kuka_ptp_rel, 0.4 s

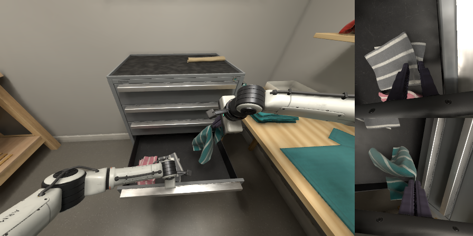R joints 97 50 -99 115 62 -72 -20, 546 -203 799, 53 0 -85, 85 1 53, 2. L joints 52 12 -95 79 35 -66 -9, 466 13 481, 32 -3 -95, -95 -1 -32, 22. Torso joints 198. Base. Head -3 40. Camera 155 -4 1177, 77 -4 -64, -5 -100 0

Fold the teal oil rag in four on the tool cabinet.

R: GRIP(3.1)
L: PTP_REL {A1 0.11, A2 0.52, A3 0.07, A4 1.72, A5 -0.21, A6 -1.04, A7 0.65}
